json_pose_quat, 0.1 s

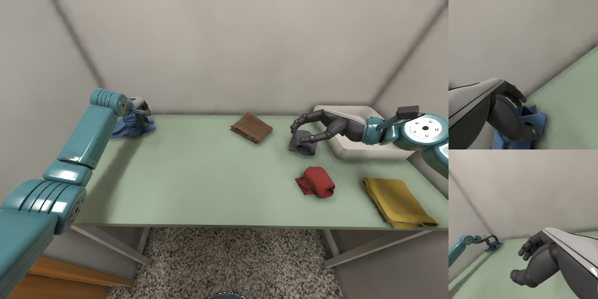R 502 -237 984, -8 92 -37, 100 8 -1, 32, tips 15 23 124, 21 70 125, 4 70 125. L 775 271 866, 25 2 -97, -97 -7 -25, 56, tips 15 -12 124, 21 -82 125, 4 -83 126. Base. Head -5 46. Camera 191 -7 1263, 69 -6 -72, -9 -100 0
{"right": {"position": [0.502, -0.237, 0.984], "rotation": [0.413, -0.563, -0.608, -0.376], "gripper": 0.032, "thumb": [0.015, 0.023, 0.124], "index": [0.021, 0.070, 0.125], "middle": [0.004, 0.070, 0.125]}, "left": {"position": [0.775, 0.271, 0.866], "rotation": [0.092, -0.726, 0.677, -0.085], "gripper": 0.056, "thumb": [0.015, -0.012, 0.124], "index": [0.021, -0.082, 0.125], "middle": [0.004, -0.083, 0.126]}, "base": [0.000, 0.000, 0.000], "head": [-0.088, 0.803]}

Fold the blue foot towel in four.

{"left": {"position": [0.775, 0.272, 0.861], "rotation": [0.088, -0.726, 0.677, -0.080], "thumb": [0.015, -0.011, 0.124]}}
